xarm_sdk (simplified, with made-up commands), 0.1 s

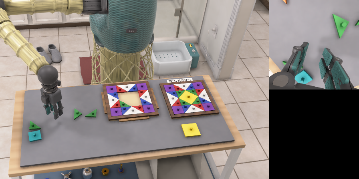R 655 -449 919, 0 1 -100, 71 71 1, 40. Base. Camera 1800 -341 2124, -71 17 -68, 18 98 6
arm.set_servo_cartesian([655.4, -449.2, 919.4, 179.6, -0.6, 135.1])
arm.set_gripper_position(302)
base.move(0.0, 0.0, 0.0)

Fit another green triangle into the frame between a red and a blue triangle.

arm.set_servo_cartesian([665.1, -498.4, 917.6, 179.7, -0.1, 134.2])
base.move(0.1, 0.0, 0.0)
